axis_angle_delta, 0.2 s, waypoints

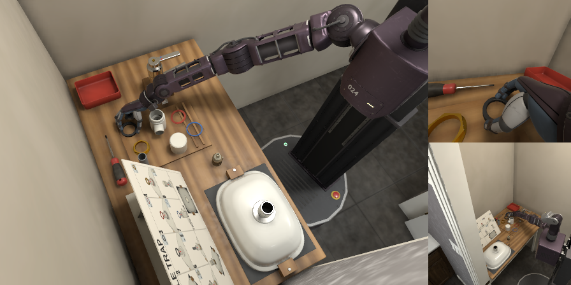R 638 -467 23, 47 33 -82, 63 -77 5, 48, tips 14 9 105, 20 64 106, 5 73 105, -8 34 52, -17 33 47. Camera 791 102 1021, -32 -31 -90, -77 63 6

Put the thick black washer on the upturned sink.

position: 0.0 -0.1 0.8; rotation: 0.74 -0.07 -0.67 0.2; gripper: 3.2; thumb: -0.1 1.2 -0.1; index: 0.0 -0.2 0.0; middle: 0.0 -1.2 -0.2; ring: 0.0 0.0 -0.1; little: 0.0 0.0 -0.2
